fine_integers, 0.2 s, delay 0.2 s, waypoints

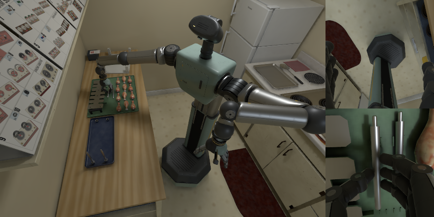R 365 -750 38, -7 5 -100, -85 52 9, 7, tips 0 -17 144, 23 9 146, 0 7 146, -23 6 146. L 355 338 332, 0 1 -100, 48 -88 -1, 126, tips 0 76 145, 23 -74 147, 0 -74 147, -23 -74 147. Base. Camera 800 462 1106, -46 -49 -74, -74 67 1
36523,-75008,3784,15195,-27018,-1172,698,0,-1720,14373,2303,858,14595,0,748,14608,-2303,615,14595,35473,33829,33195,-30362,-7793,30,12610,0,7573,14486,2303,-7408,14654,0,-7408,14654,-2303,-7408,14653,0,0,0

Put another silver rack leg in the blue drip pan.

36376,-74784,8263,15185,-27022,-1059,0,0,-1029,14147,2303,403,14403,0,275,14431,-2303,135,14408,35414,34017,33151,-30430,-7815,53,12610,0,7575,14485,2303,-7409,14653,0,-7409,14653,-2303,-7409,14653,-13,-23,-4
